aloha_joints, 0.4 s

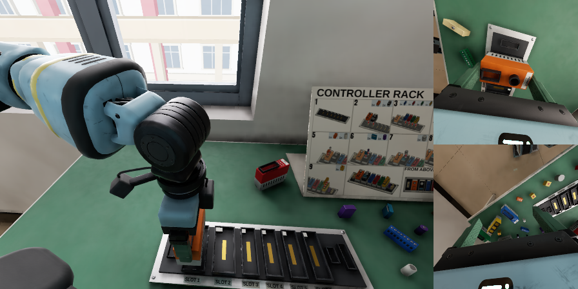R joints 35 129 22 127 -46 84 -139, 344 -320 251, 0 0 -100, 0 100 0, 110. L joints -30 136 73 133 105 -78 17, 370 160 103, 1 0 -100, 93 37 0, 96. Torso joints 321. Base. Camera 220 37 436, 73 34 -60, 42 -91 0
[-0.531, 2.381, 1.274, 2.326, 1.838, -1.367, 0.302, 0.87, 0.612, 2.245, 0.378, 2.209, -0.796, 1.461, -2.428, 1.00, 0.321, 0.000, 0.000, 0.000]

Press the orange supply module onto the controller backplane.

[-0.540, 2.387, 1.266, 2.326, 1.823, -1.357, 0.299, 0.78, 0.613, 2.245, 0.378, 2.209, -0.796, 1.461, -2.428, 1.00, 0.321, 0.000, 0.000, 0.000]
